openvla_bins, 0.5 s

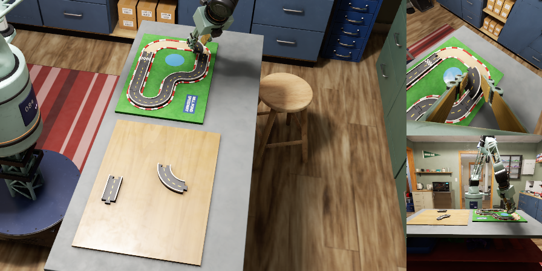R -21 -379 1909, -28 23 93, 90 -28 34, 44. Camera 1262, 5 -67 -74

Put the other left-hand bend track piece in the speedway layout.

140 115 171 130 105 101 50
